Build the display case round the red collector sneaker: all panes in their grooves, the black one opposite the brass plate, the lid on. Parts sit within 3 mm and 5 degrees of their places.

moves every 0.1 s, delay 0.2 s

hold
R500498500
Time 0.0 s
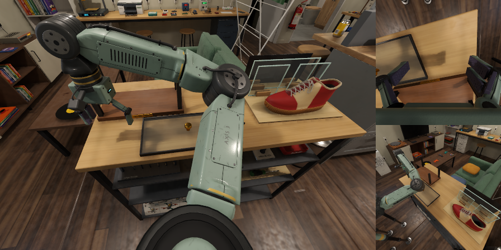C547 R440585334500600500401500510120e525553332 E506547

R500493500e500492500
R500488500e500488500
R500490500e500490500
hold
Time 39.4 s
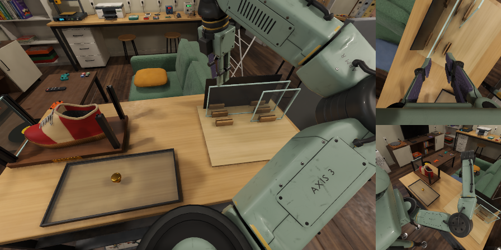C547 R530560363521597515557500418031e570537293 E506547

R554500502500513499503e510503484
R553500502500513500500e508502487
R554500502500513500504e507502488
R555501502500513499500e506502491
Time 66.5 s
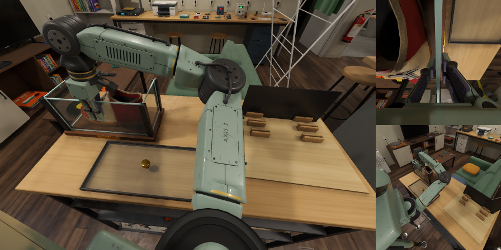C547 R425586345482598502490500401014e522549331 E521547

R510452501e499478491
R522463503e510486492
R539479506e528495492
R550493507e541503492
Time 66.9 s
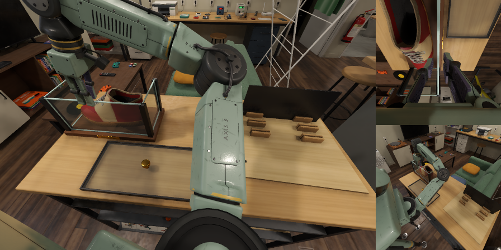C547 R426566346482598502490500401023e519540328 E521547

R556500508e547509491
R557501508500500500505e545511490
R556501508e543511487
R556501508500501499503
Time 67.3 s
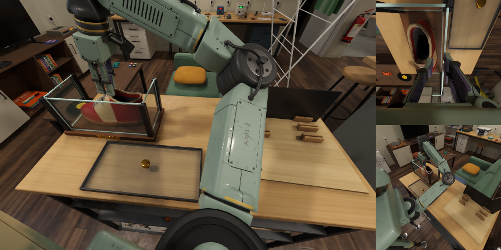C547 R446560348482598503490501401023e535540324 E521547

R557501508e539511483
R556500507e539500475
R556500507e537498472
R555500507e533500473
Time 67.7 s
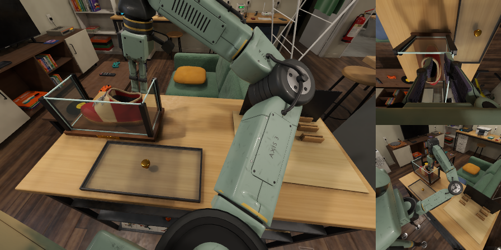C547 R470560351481598503489501401026e553545318 E521547

R555501508e530501473
R557500508499501499503e528494468
R556500507e524497471
R556500508500501499504e521501475
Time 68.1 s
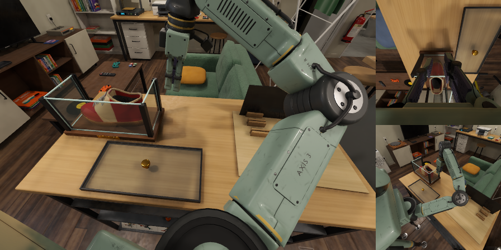C547 R494560354482598503489501401026e568545305 E521547

R556500508e518497473
R556500508e515496474
R556500507e513501480
R555500508e510501484
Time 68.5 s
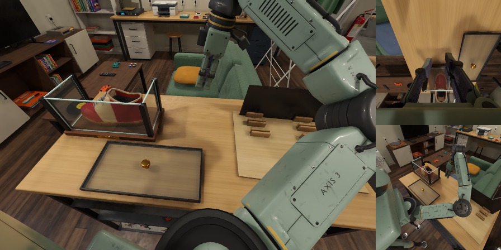C547 R518560358482598503488500401030e577544293 E521547

R557500508e508499486
R556500507500501499503e506496486
R554500507e504497489
R555500508500500499504e501498496
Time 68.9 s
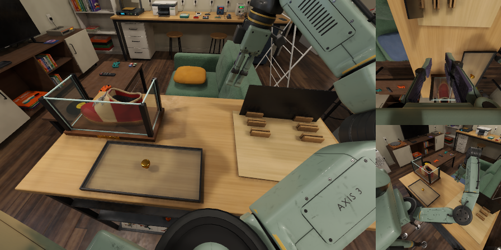C547 R539560360482598503488500401030e582544285 E521547

R555501508500500500500e500501500
R556501508e498500504
R554501508500501499500e495496506
R555502508e492492509
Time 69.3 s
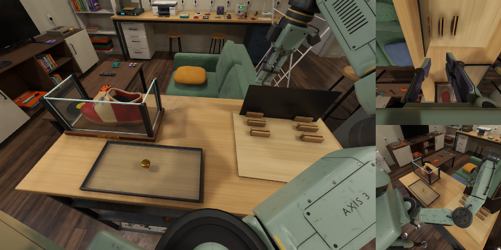C547 R567560364481598502487500401034e583543283 E521547

R552506508e491493512
R546510508501500499505e491498514
R532514506e495503510
R518516504e501507504
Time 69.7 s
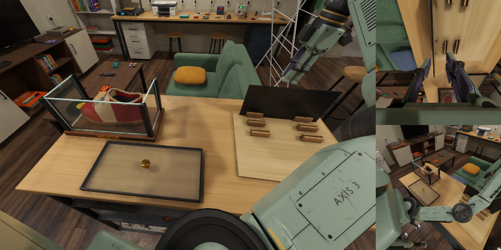C547 R587561366481598502487500401034e580541287 E521547

R507511503e502504500
R502504502500501499505
R499500500500501499505
R499500500
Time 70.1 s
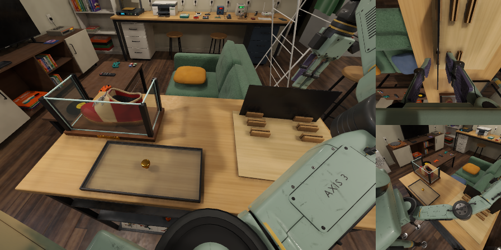C547 R600567368481598503487500401034e579543290 E521547

R500500500500500500496
R500500501
hold
hold
